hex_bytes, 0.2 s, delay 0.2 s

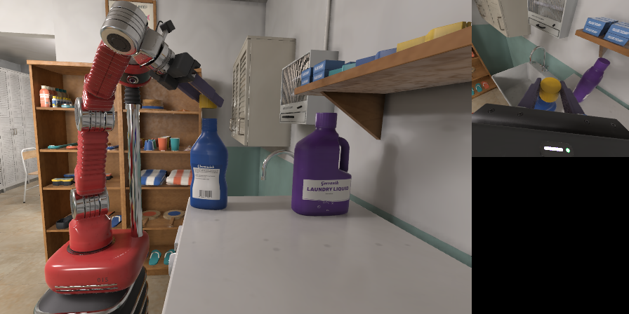R -70 -49 733, 59 47 66, 75 0 -67, 48. Camera 1360, 0 14 99, 100 -3 0

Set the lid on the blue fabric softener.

7FD7FD8138028007F4B35
